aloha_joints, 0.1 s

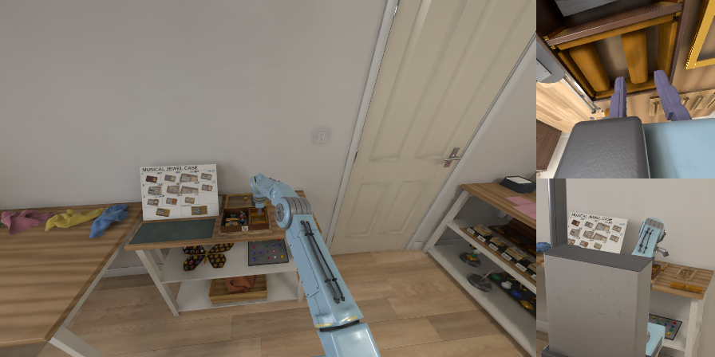R joints -6 69 17 43 -40 78 -93, 764 149 875, 6 1 -100, 100 1 6, 36. Torso joints 524. Base. Camera 29 176 1534, 85 -8 -52, -10 -100 0
[-0.111, 1.209, 0.302, 0.748, -0.698, 1.362, -1.631, 0.50, 0.524, 0.000, 0.000, 0.000]

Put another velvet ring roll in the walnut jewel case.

[-0.041, 1.135, 0.313, 0.892, -0.678, 1.294, -1.630, 0.50, 0.524, 0.000, 0.000, 0.000]
